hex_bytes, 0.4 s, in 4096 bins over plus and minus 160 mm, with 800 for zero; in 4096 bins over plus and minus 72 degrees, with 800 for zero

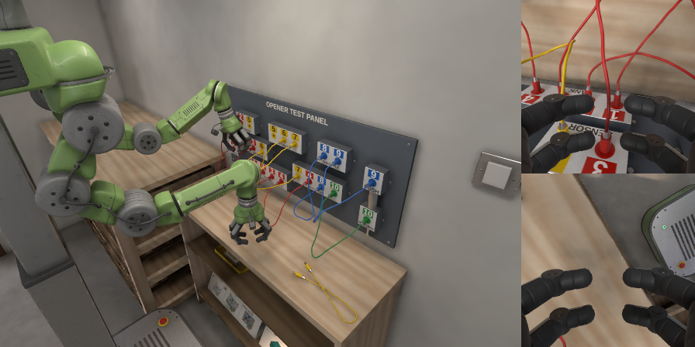R -70 712 774, 0 100 0, -98 0 -20, 24, tips 19 -20 131, 18 20 130, -18 20 130, -18 -20 131. L -115 571 1152, 26 96 -3, -67 21 72, 24, tips 19 20 131, 18 -20 131, -18 -19 131, -18 19 131. Base. Camera 805, -3 51 86, 100 6 0

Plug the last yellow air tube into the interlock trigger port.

8617C080C7FD8007D5CE4800800800800800800800800800800800800D2A8EA79175B7F0742D778007EB7F68008138058008117FB8007F27FD7FC801800
